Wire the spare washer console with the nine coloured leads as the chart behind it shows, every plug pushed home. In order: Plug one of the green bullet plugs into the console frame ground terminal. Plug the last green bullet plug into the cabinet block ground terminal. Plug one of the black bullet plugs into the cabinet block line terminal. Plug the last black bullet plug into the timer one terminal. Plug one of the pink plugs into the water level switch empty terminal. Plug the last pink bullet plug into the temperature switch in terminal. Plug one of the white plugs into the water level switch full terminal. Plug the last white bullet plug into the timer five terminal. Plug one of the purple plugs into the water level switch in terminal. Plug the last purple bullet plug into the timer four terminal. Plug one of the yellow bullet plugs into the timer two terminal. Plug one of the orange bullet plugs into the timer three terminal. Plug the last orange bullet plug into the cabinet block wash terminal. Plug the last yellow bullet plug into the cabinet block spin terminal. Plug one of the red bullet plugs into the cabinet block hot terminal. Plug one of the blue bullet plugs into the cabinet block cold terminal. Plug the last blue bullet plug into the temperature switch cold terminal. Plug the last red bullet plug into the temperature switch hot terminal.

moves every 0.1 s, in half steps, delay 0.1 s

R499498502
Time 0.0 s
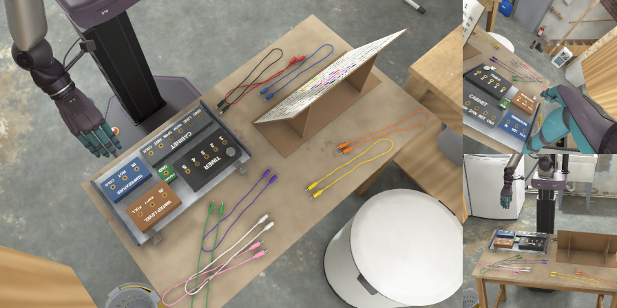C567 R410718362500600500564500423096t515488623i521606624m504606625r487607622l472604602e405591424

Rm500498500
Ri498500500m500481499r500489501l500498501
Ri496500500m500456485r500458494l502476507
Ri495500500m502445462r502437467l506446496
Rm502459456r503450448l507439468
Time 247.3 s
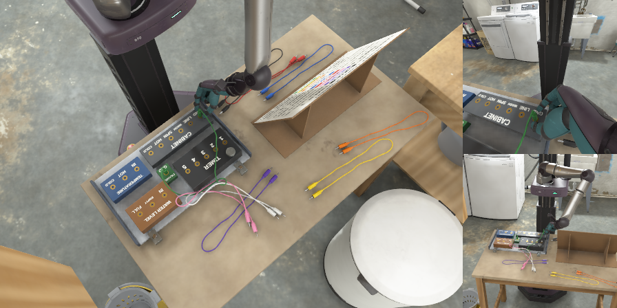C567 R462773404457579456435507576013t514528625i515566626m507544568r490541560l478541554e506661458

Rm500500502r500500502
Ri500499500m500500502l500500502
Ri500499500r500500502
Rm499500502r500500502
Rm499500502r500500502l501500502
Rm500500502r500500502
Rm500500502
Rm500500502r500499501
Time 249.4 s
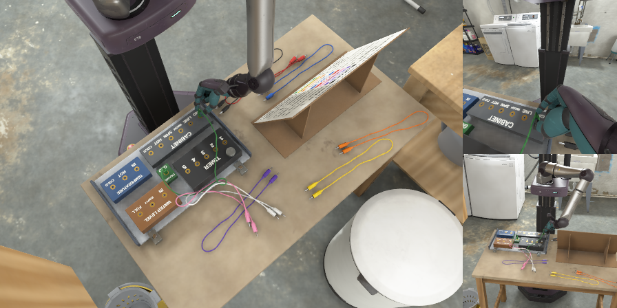C567 R461769403453579461436500577002t515534624i516557625m506543574r490540566l479540559e506659454

Rt500504500i500500501
Rt500504500i500502500
Rt500504500
Rt500501499i501494498
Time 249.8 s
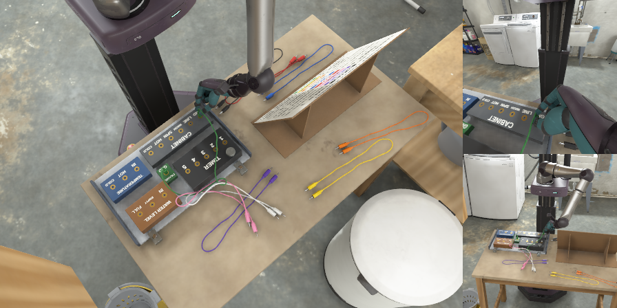C567 R462769403453579461436500577000t515537624i516557626m506543574r490540566l479540559e506659454

Rt501504498i502488497m500500498r500500498l500500499
Rt501508497i502484495m500500497r500500497l500500497
Rt501510497m500500497l501500497
R497502500m500500497r500500497
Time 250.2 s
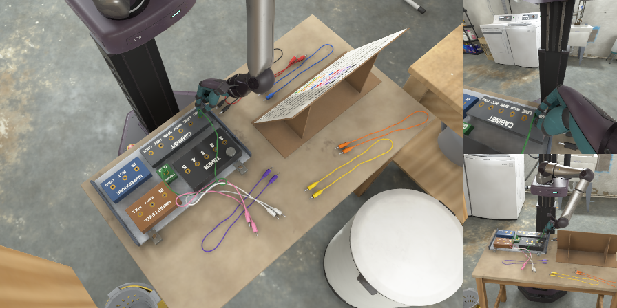C567 R461769403452579461436500577000t515537624i516553625m506543572r490540564l478540557e506659454

R497506500m500500497r500500497l501501498
R496510499t501511497m500500497l500500498
R496512499m500500497r500500497l500500498
R496514499t500507498i501493498m500500497l500500498
hold
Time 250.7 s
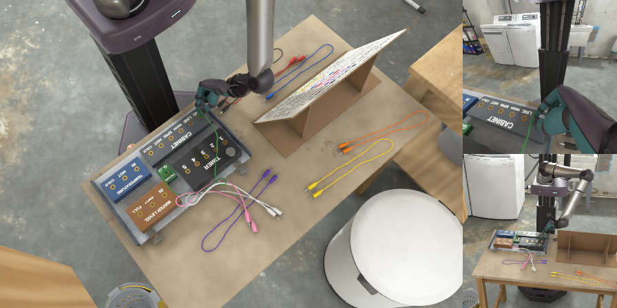C567 R461769403452579461436500577000t516537624i516553625m506544568r490540560l479540554e506660454

R498512499m500501499r500502499l500501499
hold
hold
hold
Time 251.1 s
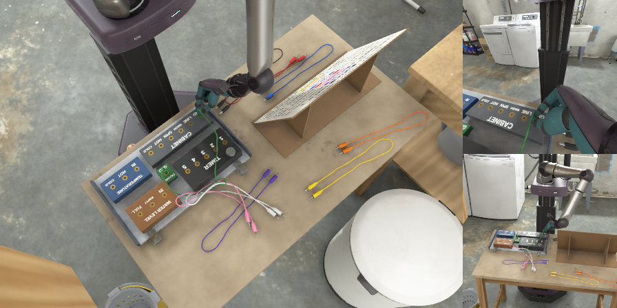C567 R461770403452578461436500577000t517536624i517552626m506544566r490541559l478541553e506660454

R498512499i501493498m500500501r500500501l501500501
R498514499
hold
R498516499
hold
R498516499
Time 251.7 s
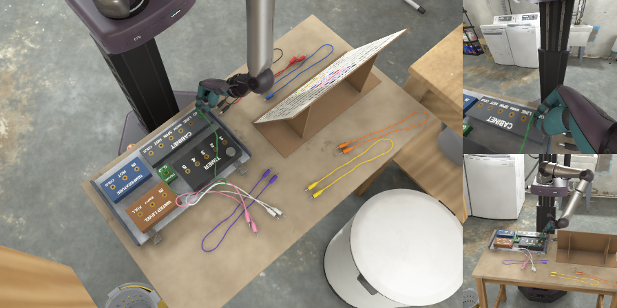C567 R461770404452578461436500577000t517536625i517552626m506544567r490541559l479541554e506660455

R497516498
hold
hold
R497510498501498498500
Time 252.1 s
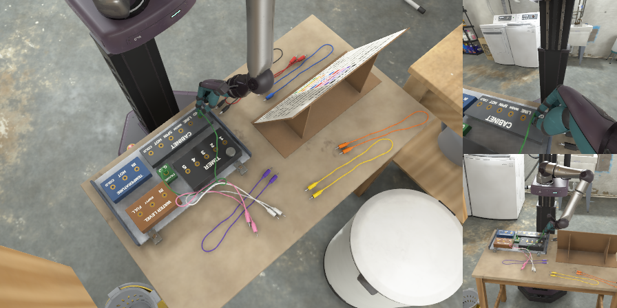C567 R461771404452579461436500577000t516536624i517552626m506544567r490541560l479541554e506661454

hold
hold
R498504499
R498498499i501492497
Rt499505498i500497498m500499502r500500502l500500501
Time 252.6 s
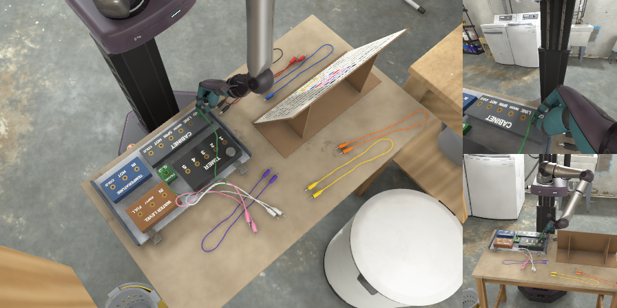C567 R461771404453579460436500576000t516536624i517552626m506544567r490541560l479541554e506661455

Rt499498500i499506500m500499505l501498503
R497500500t499493500i499511500m500499507l500499503
Rt499492500i499512500r500500502
Rr500500502l500500502
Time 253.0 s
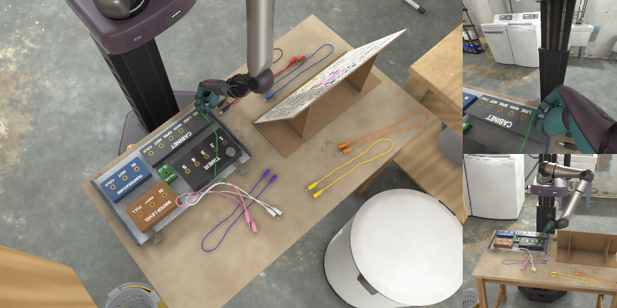C567 R461771404453579461435500576001t515534624i516557626m506543572r490541562l479539556e506661455

Ri499504500l500500502
Ri499500500r500500502
Rl500500502
Rr500500502
Rr500499501
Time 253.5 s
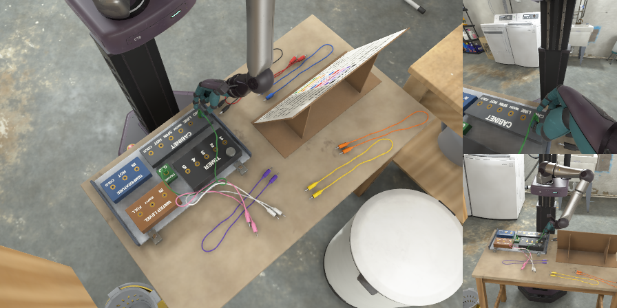C567 R461771404453579461435500576011t515528624i515565626m506543574r490541565l479539560e506661455

Rt500501500r500499501
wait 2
R504484505
R510466510
R518442513
R520424509
